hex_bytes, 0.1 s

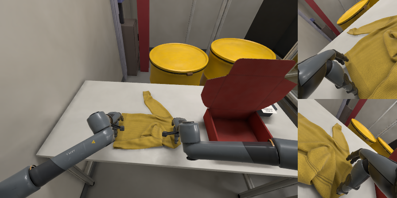R 142 630 363, 0 100 1, 9 -1 100, 86, tips 17 -4 124, 28 99 125, 6 98 125, -17 99 121. L -171 631 398, 1 100 -1, -9 -1 -100, 85, tips 17 3 125, 28 -99 126, 6 -98 125, -17 -96 121. Base. Head 7 46. Camera 669, 0 72 70, 100 0 0

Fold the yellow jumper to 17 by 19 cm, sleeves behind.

80983D7CE8008008002EA8008008008007F47FB8007EC8008008008008017C57D68008008002968008008007F88227F78008008008058217FD800800800800800
